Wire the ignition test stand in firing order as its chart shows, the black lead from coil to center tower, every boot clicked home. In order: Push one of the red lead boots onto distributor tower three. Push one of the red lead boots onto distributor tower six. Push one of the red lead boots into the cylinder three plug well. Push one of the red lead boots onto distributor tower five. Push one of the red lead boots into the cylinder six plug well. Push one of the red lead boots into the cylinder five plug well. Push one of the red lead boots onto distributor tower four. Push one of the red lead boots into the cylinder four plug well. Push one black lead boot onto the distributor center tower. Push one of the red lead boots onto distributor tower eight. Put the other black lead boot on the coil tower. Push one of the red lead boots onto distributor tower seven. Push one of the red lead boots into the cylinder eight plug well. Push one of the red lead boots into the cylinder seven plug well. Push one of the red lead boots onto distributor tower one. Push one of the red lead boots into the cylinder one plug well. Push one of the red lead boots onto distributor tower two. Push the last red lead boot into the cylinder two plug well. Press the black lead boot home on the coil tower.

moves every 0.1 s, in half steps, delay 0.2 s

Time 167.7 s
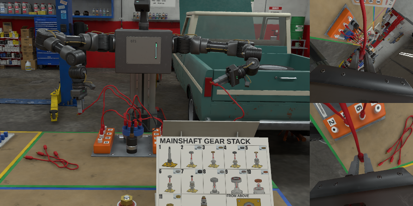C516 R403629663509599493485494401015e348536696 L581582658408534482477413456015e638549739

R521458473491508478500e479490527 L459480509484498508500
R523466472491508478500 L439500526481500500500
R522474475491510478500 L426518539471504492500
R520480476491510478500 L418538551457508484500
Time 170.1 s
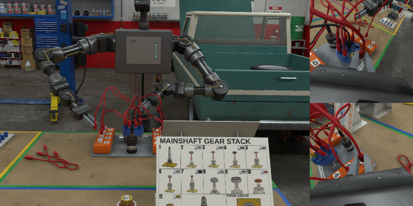C516 R428640635575553460453500412015e344566704 L475633686430549448440499580015e590614717

R516510492 L460506443501480497500
R515506490 L474504448500490500500
R515504493 L485504457
L495502477
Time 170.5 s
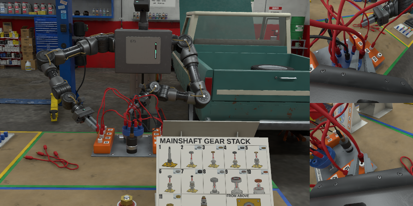C516 R431643633575553460453500412015e347568701 L464634674441551438427500569015e571623718

hold
L501498502
hold
hold
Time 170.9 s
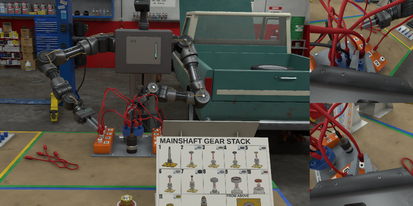C516 R432643633575553460453500412015e347568701 L463634672441551437427499568015e571622716

hold
hold
R500500500
hold
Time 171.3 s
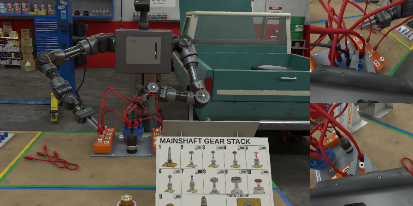C516 R432643633574553460453500412015e347568701 L463634671441551437427499568015e571622716

hold
R504512510499500498500 L496514505
R505526516 L492526510
R504526514 L492524510498500501500
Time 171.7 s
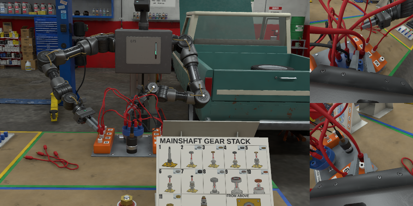C516 R432644633575553460453500412015e347569701 L463635672441551437427499568015e571622716

R501518506 L496518505
R501512502 L501514502
R502512499 L503510501
R502512499 L502510499
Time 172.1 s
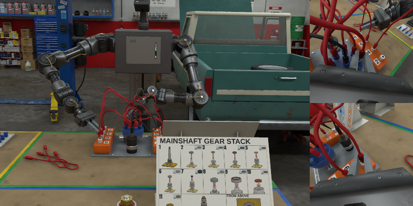C516 R432648635575553460453500412015e348572701 L462640673441550437427499568015e570624719

R500512500 L500512500
R500512500 L498514501
R500512500500502500500 L498512501
R500510500 L500510500
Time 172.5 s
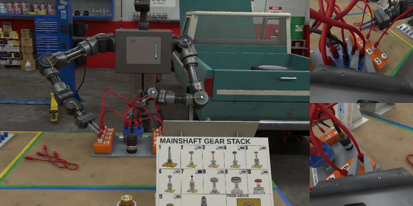C516 R433651635575552460453500412015e349574701 L462642673441550437427499568015e570625720

hold
hold
hold
R500508500501500502500 L500508500502500499500
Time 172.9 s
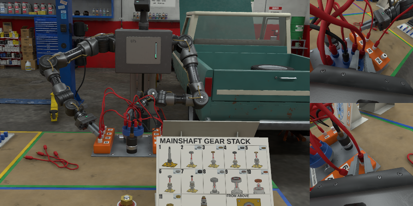C516 R433652635575552459452500412015e349574701 L462643673440550437427499568015e570625720

R502514499 L499514498
R502520499502500503500 L499520498503500498500
R502526499 L499524498504500495500
hold
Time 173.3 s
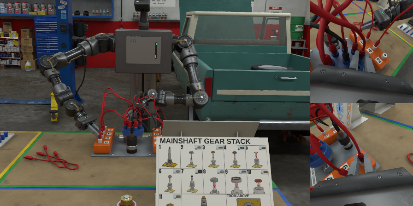C516 R433652635575553459452500412015e350575701 L462644673440549437427499568015e570625720

L499520498
hold
hold
R502506499503500501500 L499504498502500499500
R500496500502500499500 L500496500
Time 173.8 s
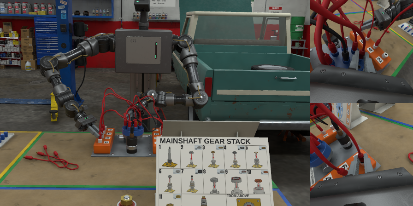C516 R433653635575552459452500412015e350576701 L462645673441550437427500568015e570625720

R500494500
L500494500
L500494500498500501500
hold
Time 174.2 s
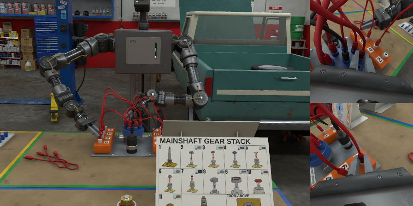C516 R433653635575553460452501412015e350575701 L462645673441551437427499568015e570625720

hold
R501502502 L500502500
R501508502 L500508500
R501506502 L500506500
R502502499500500500510 L500502500500500500510
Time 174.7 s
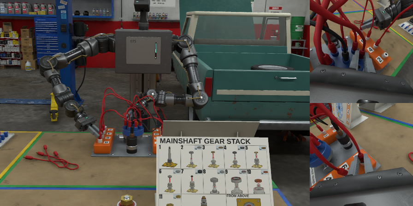C516 R433653635575553459452500412015e350576701 L462645673441551437427500568015e570625720

R502500499503500501508 L500500500502500499507
hold
R501502502500500500500
R498500504 L502500503
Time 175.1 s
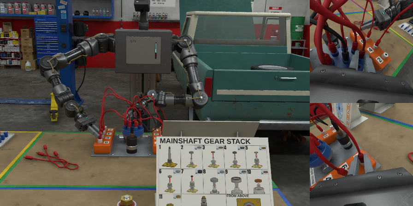C516 R433653635575553459452501412023e350575701 L462645673441551437427500568025e570625720

R488488507 L510490513
R476478515 L521478522
R466476521 L536470534
R461480529500498500511 L546466544499504503512
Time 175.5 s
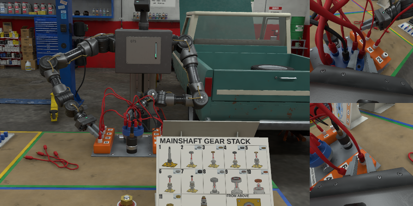C516 R431652636575552459452500412023e347574703 L463643674441551437427500568022e571625721

R450486541504500502500 L559458553499514503500
R437496551508502505500 L570454555498526504500
R427504553519504512500e463458539 L582454555496542505500
R418508551532506518500 L590462554495552508500
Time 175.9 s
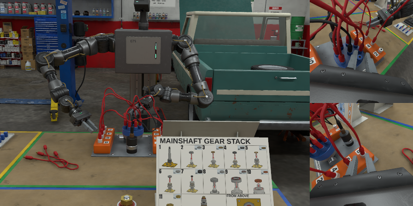C516 R422648643574554460452501413032e340568711 L474635684436549441432499573031e588619723

R410510542542510526500 L601472545499546506500e644356500
R406514535549514533500 L601482534499532503500e616382531
R403516525551516537500 L593496513501518497500e585406539
R399520516548518539500 L587512493504510488500
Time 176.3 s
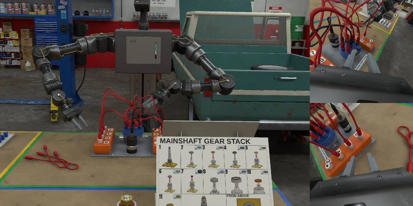C516 R404650653563573471445514418034e335558716 L494628694419545462457500590034e618591722

R399522504546520540500 L586534468507508474500
R400524491545522542500 L587550451510510463500
R405524479542522545500 L581566440513512457500
R410524473540522548500 L574574437514514451500
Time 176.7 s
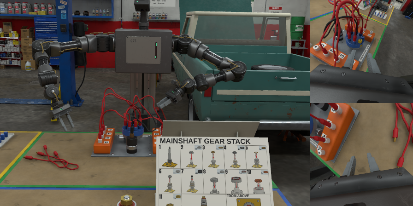C516 R383654656537593493429523433034e340553707 L512631692423556470465502593034e627575724

R423522468535524549500 L559578444516514450500
R436520462531522549500 L546576453516514450500e439476406
R449520463524518542500 L531570467513512457500
R464520468517514532500 L520560476510510468500
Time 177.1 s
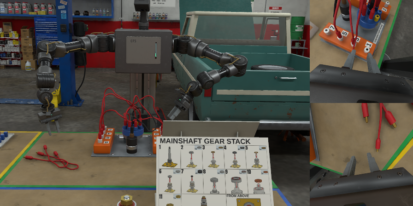C516 R365659651506599516413513452034e358555687 L526647680444581484475502597034e619569709

R478522476510508520500 L510550489506506480500
R489520483 L504536495
R495512492 L501520502501502497500
L501506502
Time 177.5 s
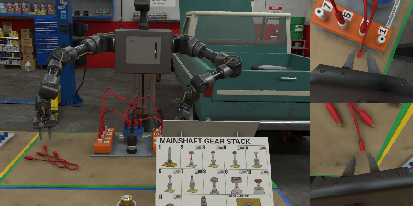C516 R357664644489596527408501461034e376565677 L530659675460591492481500598034e611571701

hold
hold
hold
hold
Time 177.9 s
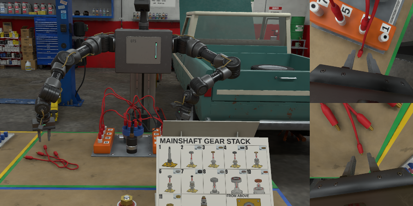C516 R357665644489596527408500460034e377566677 L530661675461592493482500598034e610571700

hold
R502512499501500502500 L498516501503506489500
R502528499504502502500 L498530501502512480500
R502538496 L499538498502510485500
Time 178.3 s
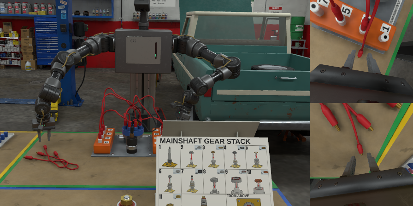C516 R357666644488596527408500460034e378567676 L530662676463593494483500599034e609571699

R500538496 L501538497
R500530500e533546503 L501532502
R501522502 L502522503
R501510502 L502510503
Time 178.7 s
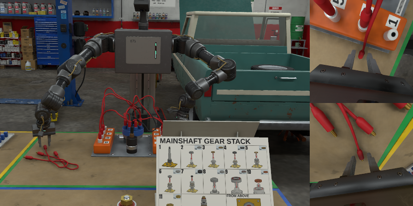C516 R357674643488595529408500461034e388578676 L530670675469595497488499599034e603575696

hold
hold
R499502498500498500466 L499500498500500500466
R500500500 L500500500
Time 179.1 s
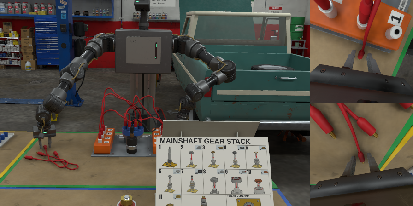C516 R357675643488595529408500461034e389580677 L530671675469595496488500599034e603576696

R501498502500500500500
hold
hold
hold
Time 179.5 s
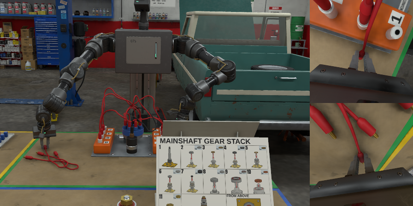C516 R357675643488595529408500461016e389580677 L530671675469595496488500599015e603576696

L500498500
R500488500 L500488500
R500474500 L500474500
R500460500 L500460500
R501456502 L500456500
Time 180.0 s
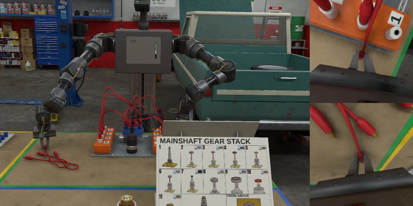C516 R357673643488595528408500461015e387577676 L530670675469595496488500599015e604574696

R501468502 L501470502
hold
R500498500
hold
